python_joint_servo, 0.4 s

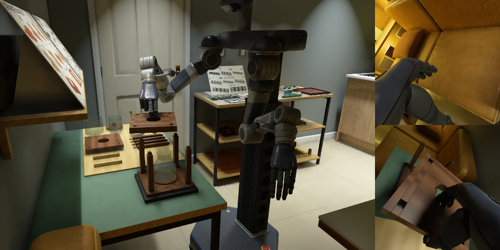R joints 20 56 -51 93 64 -89 -18, 474 -2 224, -1 -1 -100, 33 95 -1, 56, tips 15 9 125, 23 80 125, 6 81 126, -10 42 56, -22 41 51. L joints 84 -6 -8 123 17 -84 -27, 223 481 86, 0 0 -100, -70 -72 0, 96, tips 15 12 123, 21 -106 124, 4 -106 125, -13 -107 122, -28 -104 102. Torso joints 615. Base. Camera 810 1046 547, -41 -86 -32, -90 43 0
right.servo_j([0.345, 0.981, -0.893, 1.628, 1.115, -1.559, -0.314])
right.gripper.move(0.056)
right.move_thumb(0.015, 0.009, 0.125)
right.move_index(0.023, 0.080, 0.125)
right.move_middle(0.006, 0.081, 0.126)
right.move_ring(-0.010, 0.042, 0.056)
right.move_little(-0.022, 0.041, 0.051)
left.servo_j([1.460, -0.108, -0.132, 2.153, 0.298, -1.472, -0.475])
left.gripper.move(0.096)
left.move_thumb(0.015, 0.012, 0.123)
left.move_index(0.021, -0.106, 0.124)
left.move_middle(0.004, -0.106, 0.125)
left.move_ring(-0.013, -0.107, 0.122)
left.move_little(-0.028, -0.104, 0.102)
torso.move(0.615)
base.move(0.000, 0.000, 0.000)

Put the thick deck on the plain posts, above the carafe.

right.servo_j([0.064, 1.113, -0.888, 1.328, 1.177, -1.446, -0.439])
right.gripper.move(0.041)
right.move_thumb(0.017, 0.041, 0.120)
right.move_index(0.022, 0.064, 0.123)
right.move_middle(0.005, 0.064, 0.121)
right.move_little(-0.021, 0.041, 0.052)
left.servo_j([1.462, -0.107, -0.131, 2.153, 0.300, -1.474, -0.476])
